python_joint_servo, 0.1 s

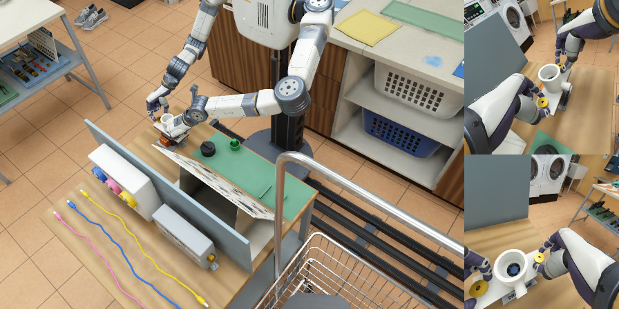R joints 16 20 -29 113 -7 -88 86, 560 -174 85, 32 28 -90, 67 -74 1, 14, tips 15 26 124, 15 66 125, 7 45 63, -10 43 56, -22 42 51. L joints 76 23 -99 84 78 -34 25, 560 -51 83, -19 -21 -96, -72 69 -1, 13, tips 15 -28 124, 15 -67 126, 7 -45 63, -10 -42 56, -22 -41 51. Torso joints 818. Base. Camera 1075 786 1146, -41 -45 -79, -65 75 -8
right.servo_j([0.282, 0.350, -0.498, 1.973, -0.127, -1.529, 1.501])
right.gripper.move(0.014)
right.move_thumb(0.015, 0.026, 0.124)
right.move_index(0.015, 0.066, 0.125)
right.move_middle(0.007, 0.045, 0.063)
right.move_ring(-0.010, 0.043, 0.056)
right.move_little(-0.022, 0.042, 0.051)
left.servo_j([1.326, 0.403, -1.734, 1.474, 1.364, -0.590, 0.444])
left.gripper.move(0.013)
left.move_thumb(0.015, -0.028, 0.124)
left.move_index(0.015, -0.067, 0.126)
left.move_middle(0.007, -0.045, 0.063)
left.move_ring(-0.010, -0.042, 0.056)
left.move_little(-0.022, -0.041, 0.051)
torso.move(0.818)
base.move(0.000, 0.000, 0.000)

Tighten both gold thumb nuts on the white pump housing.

right.servo_j([0.274, 0.470, -0.474, 1.983, 0.107, -1.352, 1.318])
right.gripper.move(0.017)
right.move_thumb(0.015, 0.024, 0.124)
right.move_index(0.016, 0.068, 0.126)
right.move_middle(0.007, 0.045, 0.064)
right.move_ring(-0.010, 0.042, 0.056)
left.servo_j([1.233, 0.430, -1.637, 1.598, 0.893, -0.720, 0.986])
left.gripper.move(0.019)
left.move_thumb(0.015, -0.024, 0.124)
left.move_index(0.015, -0.070, 0.125)
left.move_ring(-0.011, -0.043, 0.056)
left.move_little(-0.021, -0.041, 0.051)
